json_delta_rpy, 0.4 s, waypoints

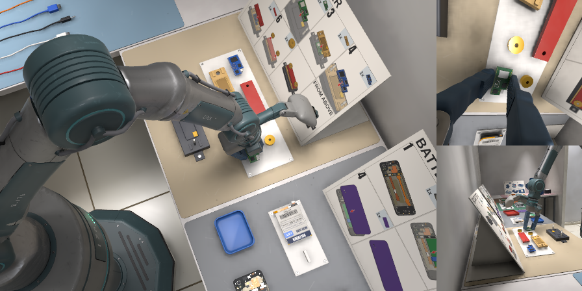R 612 -8 24, 25 -2 -97, 96 -11 25, 29. Camera 380 -287 1033, 14 30 -94, 88 -47 -2

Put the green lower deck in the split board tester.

{"arm": {"position": {"x": 0.1, "y": -0.8, "z": 8.2}, "rotation": {"roll": -0.2, "pitch": 0.3, "yaw": 0.1}, "grip": 0.29}}
